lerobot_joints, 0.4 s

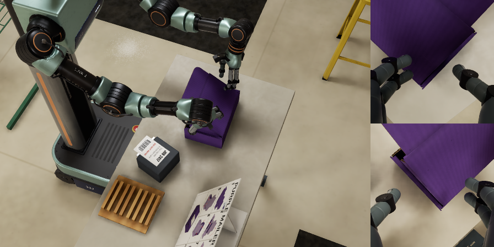R joints 44 -3 66 20 -111 -46, 614 -132 142, -5 35 -93, 58 77 26, 90, tips 0 -54 146, 12 52 147, -12 54 147. L joints 50 -9 53 14 -108 -41, 620 80 133, -12 -31 -94, -63 76 -17, 55, tips 0 37 145, 12 -36 146, -12 -35 147. Torso joints 763. Base. Camera 924 -1047 1767, -20 47 -86, 94 35 -3
{"right_j1.pos": 44.3, "right_j2.pos": -2.7, "right_j3.pos": 65.7, "right_j4.pos": 20.3, "right_j5.pos": -111.1, "right_j6.pos": -45.7, "right_grip.pos": 71, "right_thumb_x.pos": 0.0, "right_thumb_y.pos": -53.8, "right_thumb_z.pos": 145.6, "right_index_x.pos": 11.5, "right_index_y.pos": 52.4, "right_index_z.pos": 146.7, "right_middle_x.pos": -11.5, "right_middle_y.pos": 53.7, "right_middle_z.pos": 146.8, "left_j1.pos": 50.1, "left_j2.pos": -9.2, "left_j3.pos": 52.9, "left_j4.pos": 13.6, "left_j5.pos": -107.7, "left_j6.pos": -40.8, "left_grip.pos": 44, "left_thumb_x.pos": 0.0, "left_thumb_y.pos": 37.2, "left_thumb_z.pos": 145.1, "left_index_x.pos": 11.5, "left_index_y.pos": -35.8, "left_index_z.pos": 146.3, "left_middle_x.pos": -11.5, "left_middle_y.pos": -34.9, "left_middle_z.pos": 146.6, "t1.pos": 762.9, "forward.pos": 0.0, "left.pos": 0.0, "turn_left.pos": 0.0}

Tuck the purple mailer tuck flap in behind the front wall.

{"right_j1.pos": 33.4, "right_j2.pos": -5.9, "right_j3.pos": 91.8, "right_j4.pos": 27.1, "right_j5.pos": -111.2, "right_j6.pos": -61.0, "right_grip.pos": 74, "right_thumb_x.pos": 0.0, "right_thumb_y.pos": -55.7, "right_thumb_z.pos": 145.4, "right_index_x.pos": 11.5, "right_index_y.pos": 54.4, "right_index_z.pos": 146.5, "right_middle_x.pos": -11.5, "right_middle_y.pos": 55.0, "right_middle_z.pos": 146.5, "left_j1.pos": 54.5, "left_j2.pos": -13.0, "left_j3.pos": 46.3, "left_j4.pos": 9.1, "left_j5.pos": -93.8, "left_j6.pos": -62.1, "left_grip.pos": 44, "left_thumb_x.pos": 0.0, "left_thumb_y.pos": 37.2, "left_thumb_z.pos": 145.1, "left_index_x.pos": 11.5, "left_index_y.pos": -35.9, "left_index_z.pos": 146.3, "left_middle_x.pos": -11.5, "left_middle_y.pos": -35.9, "left_middle_z.pos": 146.6, "t1.pos": 763.0, "forward.pos": -0.1, "left.pos": 0.1, "turn_left.pos": 0.0}
